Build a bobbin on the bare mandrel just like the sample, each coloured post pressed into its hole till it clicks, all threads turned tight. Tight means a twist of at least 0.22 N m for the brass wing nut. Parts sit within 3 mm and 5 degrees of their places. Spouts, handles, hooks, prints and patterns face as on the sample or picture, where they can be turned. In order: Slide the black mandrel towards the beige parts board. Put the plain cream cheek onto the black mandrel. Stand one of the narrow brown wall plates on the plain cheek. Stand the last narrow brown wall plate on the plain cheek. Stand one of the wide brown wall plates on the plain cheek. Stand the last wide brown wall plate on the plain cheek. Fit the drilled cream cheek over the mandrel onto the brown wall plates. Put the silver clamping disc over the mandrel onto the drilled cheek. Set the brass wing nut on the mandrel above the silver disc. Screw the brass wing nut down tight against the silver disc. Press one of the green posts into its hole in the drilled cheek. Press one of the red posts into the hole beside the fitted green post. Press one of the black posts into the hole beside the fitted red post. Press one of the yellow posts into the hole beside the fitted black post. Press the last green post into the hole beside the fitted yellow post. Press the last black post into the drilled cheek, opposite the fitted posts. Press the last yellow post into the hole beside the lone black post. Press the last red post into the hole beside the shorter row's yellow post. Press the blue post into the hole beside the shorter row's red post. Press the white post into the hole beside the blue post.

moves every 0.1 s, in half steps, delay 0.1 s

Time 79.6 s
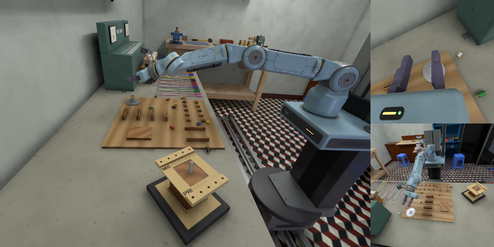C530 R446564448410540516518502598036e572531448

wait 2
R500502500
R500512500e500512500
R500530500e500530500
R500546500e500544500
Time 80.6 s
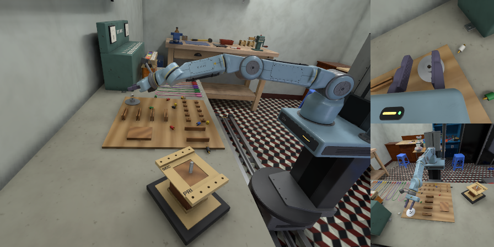C530 R446576449410540516518502598036e572542448

R500514500
R500502500
hold
hold
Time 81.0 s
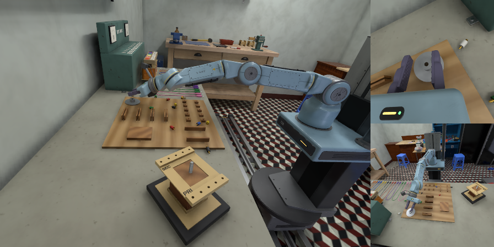C530 R446580449410540516518502598036e572547448

hold
R501516497501500504500
R502532495502500506500
R502534493
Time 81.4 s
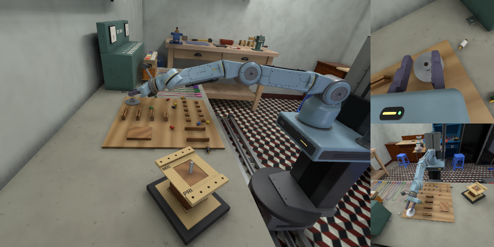C530 R446581449409539516518502598036e572547447

R500528496501500502500
R499516496
R499506496
hold
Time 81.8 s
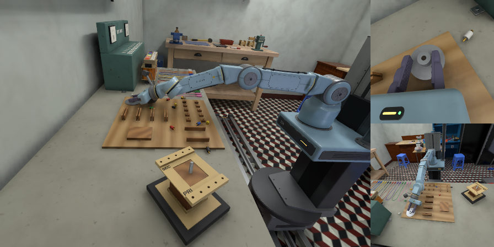C530 R446587447409538516518502598036e572550445

hold
R500500500500500500464
hold
hold
